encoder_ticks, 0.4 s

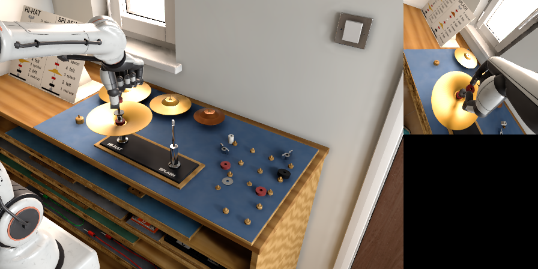R joints -2 -17 123 16 50 -61, 508 107 170, 3 1 -100, 83 56 3, 11, tips 24 43 154, 25 87 156, 9 63 91, -15 60 81, -31 58 74. Torso joints 365. Base. Camera -180 -644 752, 68 45 -58, 56 -83 2
2027,1859,3448,2228,2615,1351,11,24,43,154,25,87,156,9,63,91,-15,60,81,-31,58,74,365,0,0,2048

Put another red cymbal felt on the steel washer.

2028,1861,3460,2239,2602,1344,0,25,46,153,25,84,155,9,63,92,-15,59,81,-30,58,74,365,0,0,2048
